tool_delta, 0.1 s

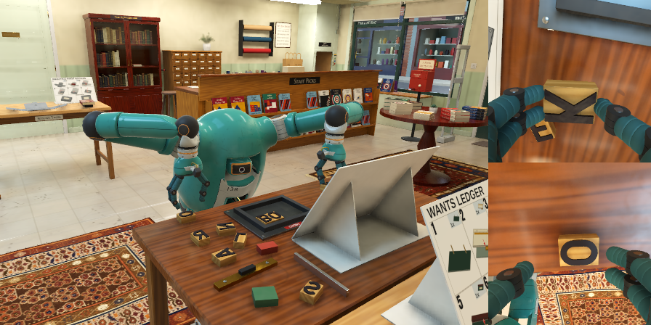R -165 461 1048, 0 100 1, -84 1 -54, 70, tips 0 -44 145, 12 43 147, -12 43 147. L 302 439 1153, 0 100 -2, -65 1 76, 45, tips 0 32 145, 12 -31 146, -12 -31 146. Base. Camera 529, 1 30 95, 100 -2 0

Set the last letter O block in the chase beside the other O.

R499508510500500501492t500505500i500495500m500496500 L500500500500500500485t500483496i500513497m500513497
